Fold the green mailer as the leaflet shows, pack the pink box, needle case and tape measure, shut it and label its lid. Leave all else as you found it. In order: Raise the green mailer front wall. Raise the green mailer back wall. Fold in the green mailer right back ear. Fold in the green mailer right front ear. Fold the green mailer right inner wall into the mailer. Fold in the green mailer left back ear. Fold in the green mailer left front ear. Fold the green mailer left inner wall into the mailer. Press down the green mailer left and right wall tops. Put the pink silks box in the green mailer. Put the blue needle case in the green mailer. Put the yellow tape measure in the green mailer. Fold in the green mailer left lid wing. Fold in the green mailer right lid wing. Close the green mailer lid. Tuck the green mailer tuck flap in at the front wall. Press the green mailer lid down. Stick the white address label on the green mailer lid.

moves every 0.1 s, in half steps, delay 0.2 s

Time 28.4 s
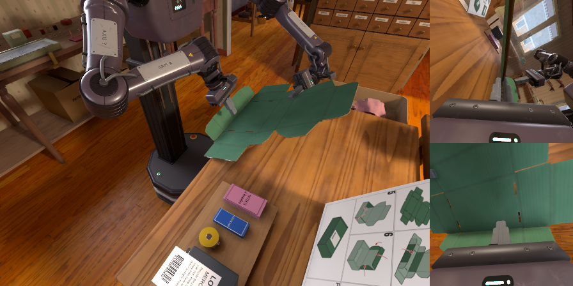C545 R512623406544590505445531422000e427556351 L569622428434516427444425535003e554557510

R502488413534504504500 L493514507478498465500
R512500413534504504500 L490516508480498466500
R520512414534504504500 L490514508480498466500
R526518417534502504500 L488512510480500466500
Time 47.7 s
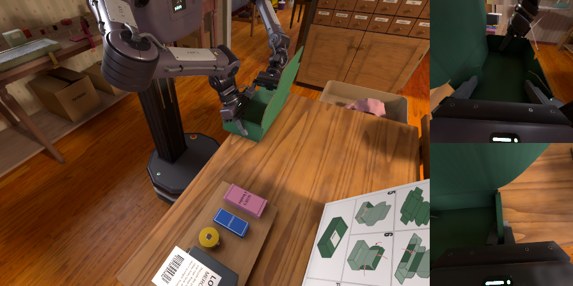C545 R524634394540588476448500414009e457543351 L543629437459542419411503546106e545555552

L500498502500500500490
L500498502500500500490
L498498500500500500490
hold
hold
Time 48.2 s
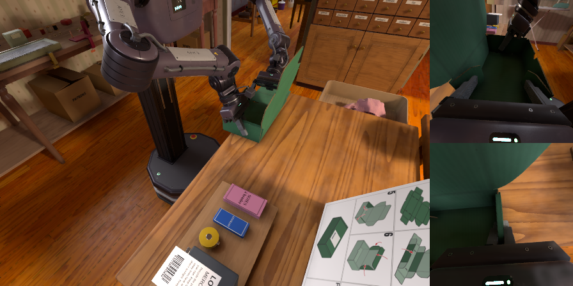C545 R524634394540588475448500414009e457543351 L543629437459542419411502546105e545555552

L498498500498500500490
L498500500498500500490
L498500500500500498490
L498498500500500498490
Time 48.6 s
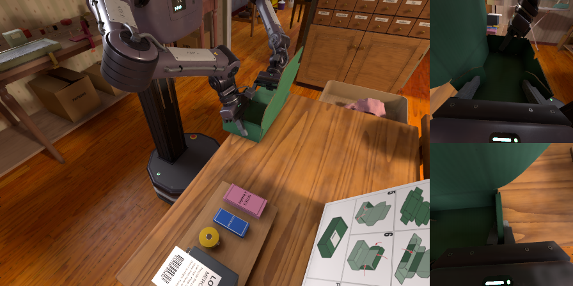C545 R524634394540588475448500414009e457543351 L543629437459542419411503546093e545555552

L496498499500500500490
L496498499500500500490
L498498500500500500490
L498498500500500500490
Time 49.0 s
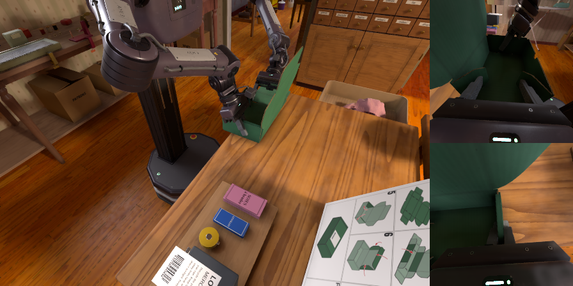C545 R524634394540588475448500414009e457543351 L543629437459542419411503546075e545555552

L498500500500500500490
L498500500500500500490
L498498502500500500497
hold
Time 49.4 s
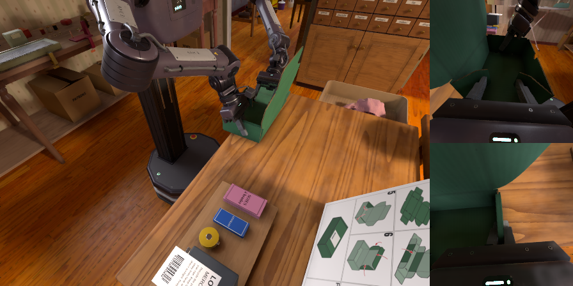C545 R524634394540588476448500414009e457543351 L543629437459542419411503546065e545555552

hold
hold
L498500500
L500500502
L505498515500496498500
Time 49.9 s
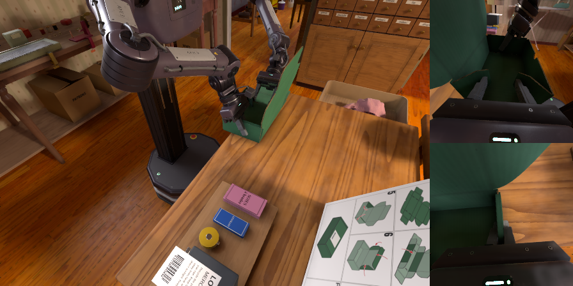C545 R524634394540588475448500414009e457543351 L543629437459542419411503546062e545555552

L514498533501492496500
L525496553499488494500
L531496565499486492500
L526498556499488492500
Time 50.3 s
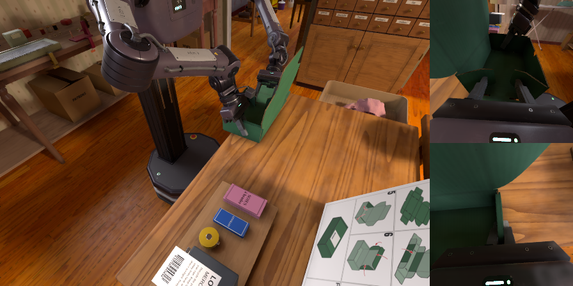C545 R524634394540588476448500414009e457543351 L548629446467543416408506539062e543552558

L517498538499492494500
L509498518
hold
hold
